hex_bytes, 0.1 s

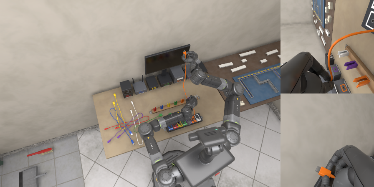R 262 980 835, -66 22 72, 74 4 67, 5, tips 18 32 107, 18 60 109, 6 45 63, -10 43 55, -22 42 50. L 328 1316 656, -24 62 75, -95 0 -31, 0, tips 16 -39 125, 17 -50 125, 7 -44 68, -10 -40 60, -21 -40 55. Base. Camera 1461, -3 88 48, 100 4 0

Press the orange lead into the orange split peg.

7528138417CD7CD807FFF80080080080080080080080080080080080080080080085D8158BC812960811FED8008008008008008008008007EA8017F47EB800800800800800800
